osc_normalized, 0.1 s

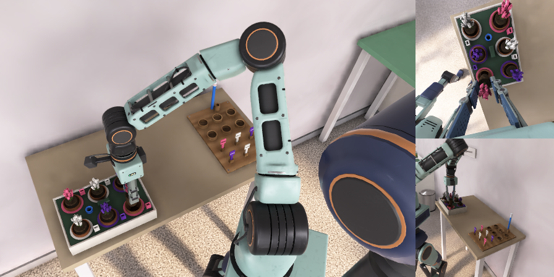R 414 -101 136, 0 0 -100, 72 -70 0, 33. Base. Camera 117 355 1018, 13 -63 -77, -96 -28 7

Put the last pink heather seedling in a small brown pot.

[0.000, 0.000, -0.013, 0.000, 0.000, 0.000, 0.53, 0.000, 0.000, 0.000]
